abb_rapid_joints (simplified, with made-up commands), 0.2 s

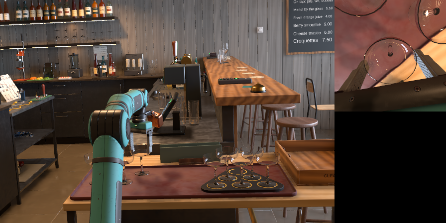R joints 12 21 72 0 87 31, 852 -161 120, 0 0 -100, 67 74 0, 93. Camera -1024 -101 599, 98 -10 -17, -11 -99 -4
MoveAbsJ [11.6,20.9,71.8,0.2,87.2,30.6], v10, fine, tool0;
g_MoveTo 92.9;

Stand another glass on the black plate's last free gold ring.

MoveAbsJ [12.1,20.9,70.2,-0.1,88.5,30.1], v60, fine, tool0;
g_MoveTo 86.9;
